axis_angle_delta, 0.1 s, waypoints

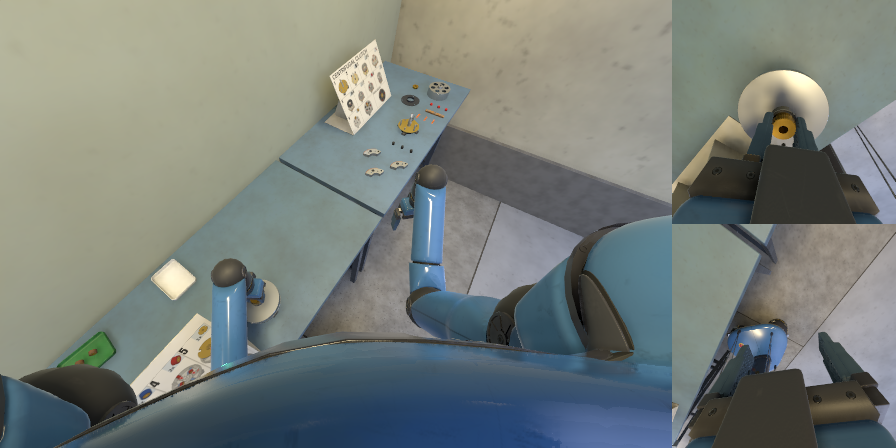R 475 -324 179, 0 0 -100, 0 -100 0, 94. L 333 208 99, 0 0 -100, -20 -98 0, 31. Base. Camera 97 -12 895, 50 -8 -86, -17 -99 0

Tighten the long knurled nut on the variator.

right position: 0.0 0.0 0.0
left position: -0.1 0.0 0.0; rotation: 0.00 0.01 -1.00 4.5; gripper: 2.0
base: 0.0 0.0 0.0
